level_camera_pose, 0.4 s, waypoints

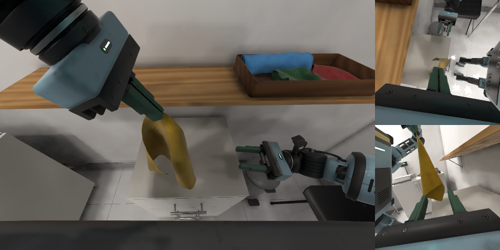R 172 370 187, -100 -2 8, 8 1 100, 49. L -56 147 159, 43 89 16, 0 17 -98, 2. Base. Head 0 49. Camera 1324, 0 75 66, 100 0 0
R543592297400498508508501600049 L486537290543589516500517402002 B500500500 E500500

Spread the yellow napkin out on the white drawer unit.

L486537290542589516499518402002 E500499
